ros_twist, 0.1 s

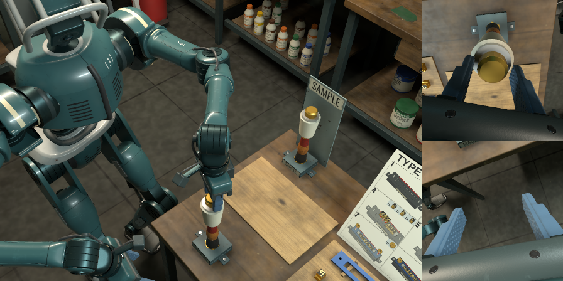R 503 -238 158, 16 48 -86, 95 -31 0, 72. L 541 -23 244, 0 -1 -100, -86 51 -1, 46. Base. Camera 930 -503 1168, -41 50 -76, 77 63 0

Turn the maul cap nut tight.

right_twist: {linear: {x: 0.000, y: 0.000, z: 0.000}, angular: {x: 0.00, y: 0.00, z: 0.00}}
right_gripper: {position: 0.072}
left_twist: {linear: {x: 0.000, y: 0.000, z: 0.000}, angular: {x: 0.02, y: 0.05, z: 2.15}}
left_gripper: {position: 0.046}
cmd_vel: {linear: {x: 0.000, y: 0.000}, angular: {z: 0.00}}
